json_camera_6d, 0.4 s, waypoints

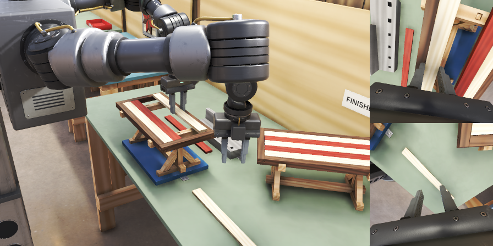R 127 90 941, -1 89 46, 100 1 0, 38. L -25 -50 1266, -2 89 46, -86 22 -45, 29. Base. Camera 714, 1 -89 -46
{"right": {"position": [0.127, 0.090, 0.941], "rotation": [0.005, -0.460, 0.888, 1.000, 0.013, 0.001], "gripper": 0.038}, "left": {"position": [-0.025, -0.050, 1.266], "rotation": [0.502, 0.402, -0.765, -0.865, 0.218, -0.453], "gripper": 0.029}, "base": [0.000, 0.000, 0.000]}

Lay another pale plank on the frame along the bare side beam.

{"right": {"position": [0.126, 0.090, 0.941], "rotation": [0.005, -0.460, 0.888, 1.000, 0.012, 0.000], "gripper": 0.038}, "left": {"position": [-0.024, -0.049, 1.267], "rotation": [0.501, 0.402, -0.766, -0.865, 0.217, -0.452], "gripper": 0.001}, "base": [0.000, 0.000, 0.000]}
